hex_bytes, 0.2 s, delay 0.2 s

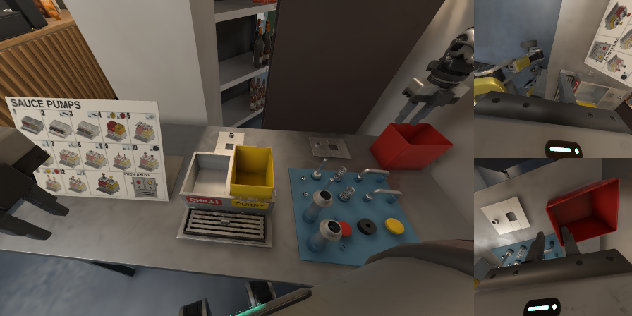R 536 332 450, 0 100 0, 99 0 -14, 34. L -262 236 93, 0 100 0, 10 0 100, 22. Base. Head -17 49. Camera 1267, 0 75 66, 100 0 0

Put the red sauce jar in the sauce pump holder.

7BB80C8D57FF7FF706B1B800800800800800800CC8800800800800800
